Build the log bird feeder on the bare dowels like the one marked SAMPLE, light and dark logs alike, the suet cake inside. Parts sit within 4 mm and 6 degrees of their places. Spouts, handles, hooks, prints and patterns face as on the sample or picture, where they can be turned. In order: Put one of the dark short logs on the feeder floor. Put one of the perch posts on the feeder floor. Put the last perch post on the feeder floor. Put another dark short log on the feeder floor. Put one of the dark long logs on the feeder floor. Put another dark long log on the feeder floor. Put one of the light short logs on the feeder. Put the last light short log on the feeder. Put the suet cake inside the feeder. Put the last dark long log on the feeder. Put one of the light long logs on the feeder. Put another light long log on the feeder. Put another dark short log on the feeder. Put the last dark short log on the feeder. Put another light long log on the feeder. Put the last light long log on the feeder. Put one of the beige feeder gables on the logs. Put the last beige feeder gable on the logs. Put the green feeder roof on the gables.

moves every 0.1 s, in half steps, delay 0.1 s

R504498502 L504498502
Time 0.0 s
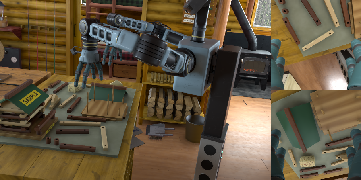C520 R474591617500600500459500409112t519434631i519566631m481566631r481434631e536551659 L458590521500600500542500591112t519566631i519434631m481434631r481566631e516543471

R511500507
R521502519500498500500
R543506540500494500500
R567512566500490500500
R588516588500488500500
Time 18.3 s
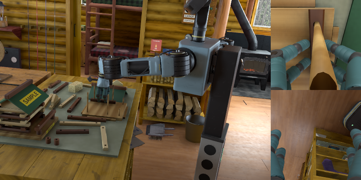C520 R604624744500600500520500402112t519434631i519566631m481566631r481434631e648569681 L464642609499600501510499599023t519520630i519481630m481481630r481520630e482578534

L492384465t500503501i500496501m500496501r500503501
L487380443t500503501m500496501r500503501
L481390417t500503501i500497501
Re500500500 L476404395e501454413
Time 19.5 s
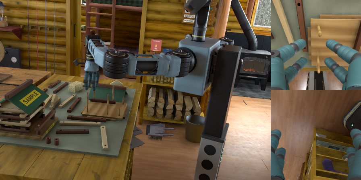C520 R604624744500600500520500402112t519434631i519566631m481566631r481434631e648569681 L451613561500600501509499600032t519524631i519476631m481476631r481524631e489566493

L466520355
L467524356
L466528357
L467532359
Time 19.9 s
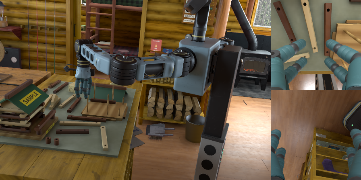C520 R604624744500600500520500402112t519434631i519566631m481566631r481434631e648569681 L446616541500600501509499600032t519524631i519476631m481476631r481524631e497567481

L467538359
L467542362
L468548363
L469554368498498501500
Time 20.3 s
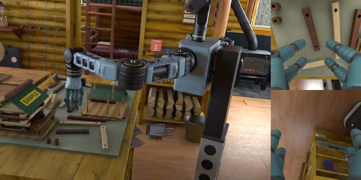C520 R604624744500600500520500402112t519434631i519566631m481566631r481434631e648569681 L440622520500600501509499600032t519524631i519476631m481476631r481524631e504568475

L472562375
L475568388
L482564419
L489554449
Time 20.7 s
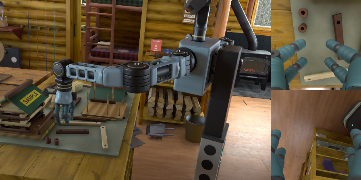C520 R604624744500600500520500402112t519434631i519566631m481566631r481434631e648569681 L435632501501600501509499600032t519524631i519476631m481476631r481524631e506570473

L497536477
hold
hold
hold
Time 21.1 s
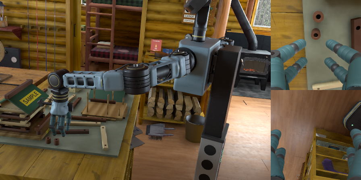C520 R604624744500600500520500402112t519434631i519566631m481566631r481434631e648569681 L434638497500600501509499600032t519524631i519476631m481476631r481524631e506570473

hold
L500512500
L500526500
L500546500
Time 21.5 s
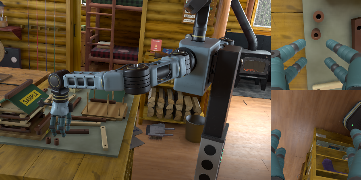C520 R604624744500600500520500402112t519434631i519566631m481566631r481434631e648569681 L434639497500600500509500600032t519524631i519476631m481476631r481524631e506571473

L502558499500498500500
L502556499
L502542499
L502526499
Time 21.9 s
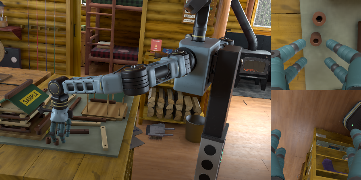C520 R604624744500600500520500402112t519434631i519566631m481566631r481434631e648569681 L434647497500600500508499600032t519524631i519476631m481476631r481524631e505573474

hold
hold
hold
hold
